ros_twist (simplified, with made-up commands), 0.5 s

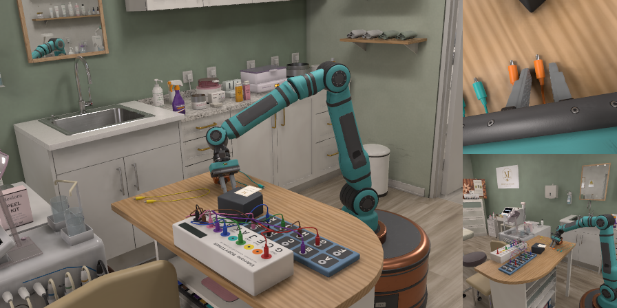R 697 -192 16, 25 53 -81, 90 -43 0, 28. Base. Camera 1858 1048 740, -65 -69 -32, -71 70 -6

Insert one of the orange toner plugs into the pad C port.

twist: {linear: {x: 0.001, y: 0.001, z: 0.023}, angular: {x: 0.00, y: 0.00, z: 0.00}}
gripper: {position: 0.000}
cmd_vel: {linear: {x: 0.000, y: 0.000}, angular: {z: 0.000}}
